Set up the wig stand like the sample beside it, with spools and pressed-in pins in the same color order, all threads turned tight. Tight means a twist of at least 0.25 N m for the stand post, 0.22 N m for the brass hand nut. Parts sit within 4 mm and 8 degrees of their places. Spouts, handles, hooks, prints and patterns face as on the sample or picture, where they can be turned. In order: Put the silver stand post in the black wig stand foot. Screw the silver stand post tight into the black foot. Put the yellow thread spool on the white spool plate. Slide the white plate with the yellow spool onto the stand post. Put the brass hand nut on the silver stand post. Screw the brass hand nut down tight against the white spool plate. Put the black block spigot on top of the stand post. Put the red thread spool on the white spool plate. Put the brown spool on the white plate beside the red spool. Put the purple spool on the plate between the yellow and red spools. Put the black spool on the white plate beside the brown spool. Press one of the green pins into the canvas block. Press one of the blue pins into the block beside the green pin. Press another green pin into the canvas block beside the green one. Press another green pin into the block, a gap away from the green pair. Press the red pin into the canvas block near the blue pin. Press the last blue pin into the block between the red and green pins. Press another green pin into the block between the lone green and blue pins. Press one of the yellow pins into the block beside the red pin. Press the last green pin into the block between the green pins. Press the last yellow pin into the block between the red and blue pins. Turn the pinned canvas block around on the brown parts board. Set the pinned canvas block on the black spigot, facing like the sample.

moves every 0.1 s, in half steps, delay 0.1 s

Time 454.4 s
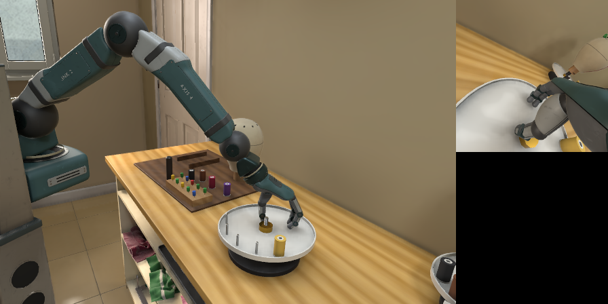C518 R541601428504600499599496485050t518513625i524578626m506579625e446490438

R514500460501506498500t495505500
R498502460501506498500t494502500
R483502461500506500500t494499500
R469502472500504500500t495496500
R461500484500504500500t497494500
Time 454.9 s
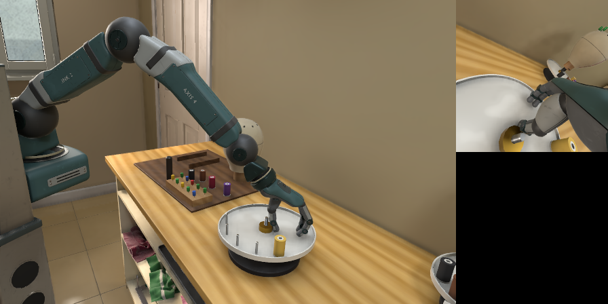C518 R544601419504600499598496480041t515522624i524578626m506579625e447492435

R460500502500500500500t499493500
R464500516t500494500
R476500530500496500500t502495500
R483500535500494500500t504496500
R483500526
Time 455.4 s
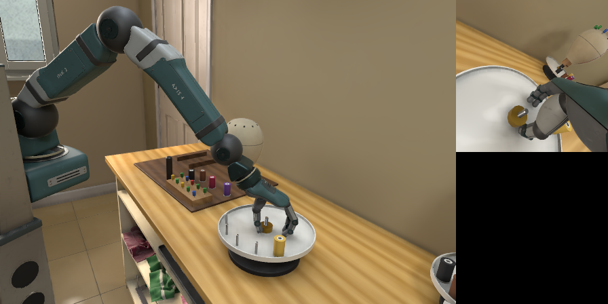C518 R535601421504600499598496480048t511516624i524578626m506579625e443487435

R481500515498496499500t505500500
R486500506491488501500
R494500505482476503500t502501500
R500500506477470506500t500501500
R501500504477468506500t499502500
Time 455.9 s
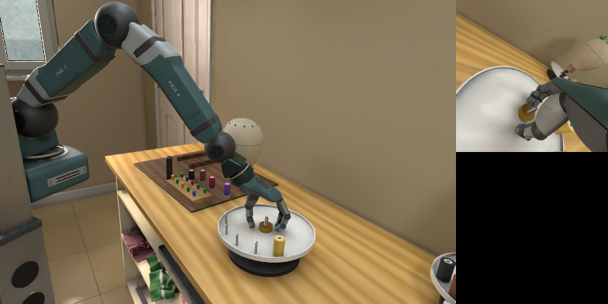C518 R531601424504600493599496491050t516514624i524578626m506579625e442485437

R501500504478470504500
R501500504478470504500
R499500504487480502500
R499502502i500500499
hold
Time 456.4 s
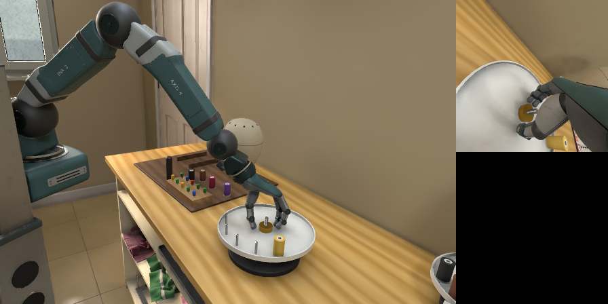C518 R531601425504597476599500516048t516515624i524578626m506579625e442485438

R500502500500500500500
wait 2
Rt500505500i500496500m500495500
R497500501i500496501
Ri500496501m500495500
Rt500504500i500496500m500495500
